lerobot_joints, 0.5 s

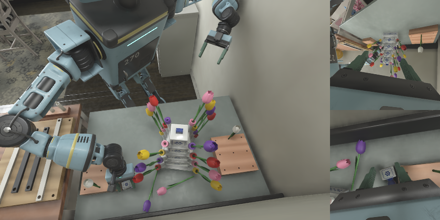R joints 107 72 -118 111 -136 57 93, 462 -455 65, 35 -25 -90, -55 -83 1, 54. L joints 103 88 -84 131 129 -47 -56, 372 228 307, 14 -81 -57, 99 17 1, 90. Torso joints 433. Base. Camera 666 -377 853, -39 36 -85, 72 69 -3
{"right_j1.pos": 107.1, "right_j2.pos": 72.2, "right_j3.pos": -118.1, "right_j4.pos": 110.7, "right_j5.pos": -135.8, "right_j6.pos": 57.2, "right_j7.pos": 93.1, "right_grip.pos": 49, "left_j1.pos": 103.3, "left_j2.pos": 87.8, "left_j3.pos": -83.6, "left_j4.pos": 130.9, "left_j5.pos": 129.3, "left_j6.pos": -47.0, "left_j7.pos": -55.8, "left_grip.pos": 82, "t1.pos": 432.7, "forward.pos": 0.0, "left.pos": 0.0, "turn_left.pos": 0.0}

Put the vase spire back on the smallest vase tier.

{"right_j1.pos": 106.5, "right_j2.pos": 71.5, "right_j3.pos": -118.0, "right_j4.pos": 110.2, "right_j5.pos": -136.1, "right_j6.pos": 57.0, "right_j7.pos": 93.7, "right_grip.pos": 49, "left_j1.pos": 103.3, "left_j2.pos": 87.8, "left_j3.pos": -83.6, "left_j4.pos": 130.9, "left_j5.pos": 129.2, "left_j6.pos": -47.0, "left_j7.pos": -55.8, "left_grip.pos": 82, "t1.pos": 432.7, "forward.pos": 0.0, "left.pos": 0.0, "turn_left.pos": 0.0}
